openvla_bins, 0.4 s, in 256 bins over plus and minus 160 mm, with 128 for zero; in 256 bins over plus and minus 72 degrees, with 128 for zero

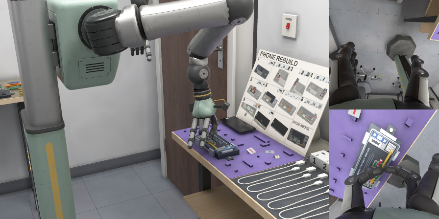R 160 101 1418, 20 95 22, -54 29 -79, 0, tips 0 -10 129, 23 102 129, 0 7 131, -23 102 129. L -96 -243 1800, 4 94 34, 40 29 -87, 126, tips 0 76 145, 23 -74 147, 0 -74 147, -23 -74 147. Base. Camera 632, -4 -94 -34

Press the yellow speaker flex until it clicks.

131 133 122 129 70 120 0 128 131 125 128 123 132 128 121 124 128 125 131 128 128 128 128 128 128 255 128 128 128 128 128 128 128 128 128 128 128 128 128 128 128
